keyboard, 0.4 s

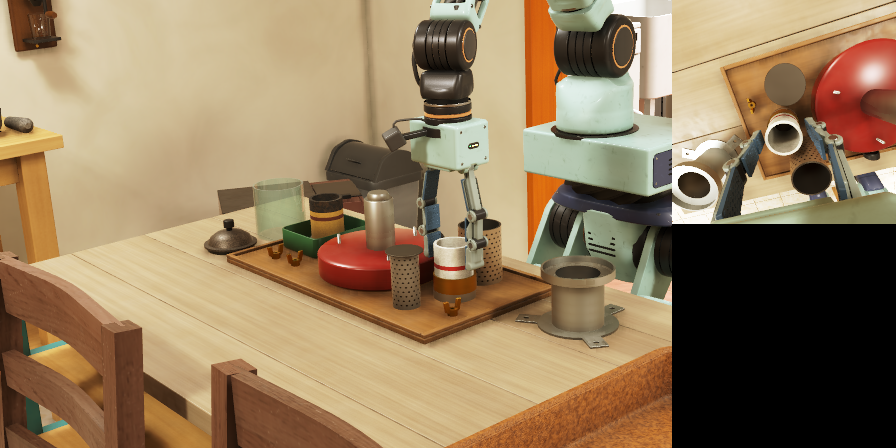R 131 470 1408, 0 100 0, -60 0 80, 72. Base. Camera 547, -2 29 96, 100 7 0

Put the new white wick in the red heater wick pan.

> x23
